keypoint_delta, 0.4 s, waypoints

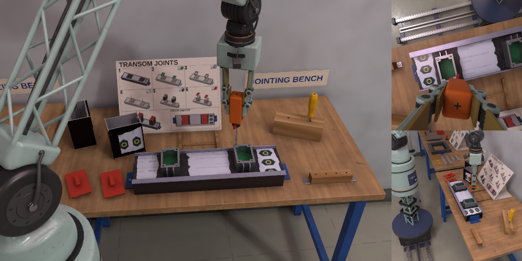R 116 726 1057, 0 100 0, -95 0 31, 41. Base. Camera 993, -2 61 79, 100 3 0

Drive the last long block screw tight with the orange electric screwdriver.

R500507501491500501509500495 B500500500
